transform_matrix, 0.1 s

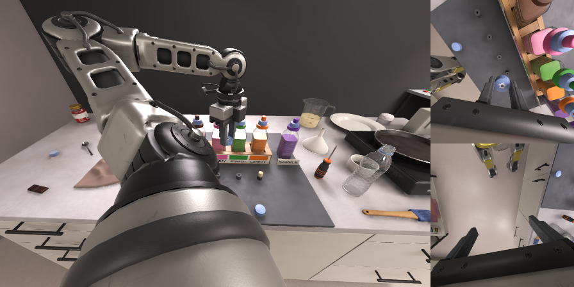R 340 -72 380, 0 0 -100, 0 100 0, 110. L 208 440 194, 1 -1 -100, 84 54 0, 31. Base. Head 74 37. Camera 64 83 463, 22 77 -60, 96 -28 0
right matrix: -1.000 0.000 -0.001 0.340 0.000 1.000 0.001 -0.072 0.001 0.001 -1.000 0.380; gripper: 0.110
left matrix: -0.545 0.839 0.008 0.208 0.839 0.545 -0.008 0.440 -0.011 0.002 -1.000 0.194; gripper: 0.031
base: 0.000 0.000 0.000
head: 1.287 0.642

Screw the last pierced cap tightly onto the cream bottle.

right matrix: -1.000 0.000 0.000 0.340 0.000 1.000 0.001 -0.072 0.000 0.001 -1.000 0.380
left matrix: -0.676 0.737 0.002 0.175 0.737 0.676 0.004 0.482 0.001 0.004 -1.000 0.211; gripper: 0.021
head: 1.285 0.642
